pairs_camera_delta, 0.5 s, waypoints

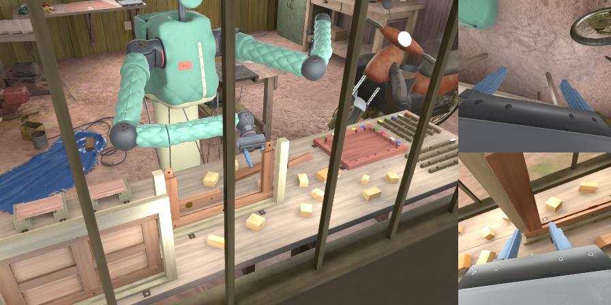R 120 45 1593, 27 87 -41, -95 18 -25, 57. L 522 -559 2288, 0 84 54, 86 -27 43, 110. Base. Camera 1038, 0 -84 -54

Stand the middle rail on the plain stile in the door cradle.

R: position x=-28 y=-22 z=+64 rotation rx=+5.2 ry=+28.2 rz=+14.9 | L: position x=+1 y=+1 z=+0 rotation rx=+0.0 ry=+0.0 rz=+0.0 | base forward=+0 left=+0 turn_left=+0.0
